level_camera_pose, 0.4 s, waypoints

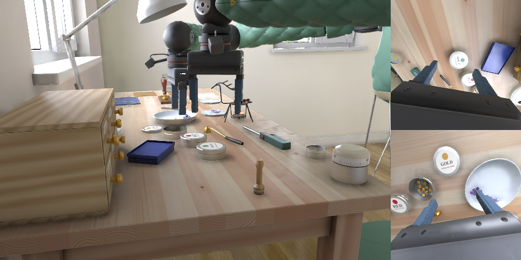R -56 189 976, -4 100 -2, -27 1 96, 92. L 42 137 698, 0 100 0, -96 0 28, 84. Camera 253, -1 26 97, 100 2 0
R486547494496600498473501596092 L510534424500600500404500528084

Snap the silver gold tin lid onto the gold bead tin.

R468555488500600500482500598092 L523529420501600500404501528084
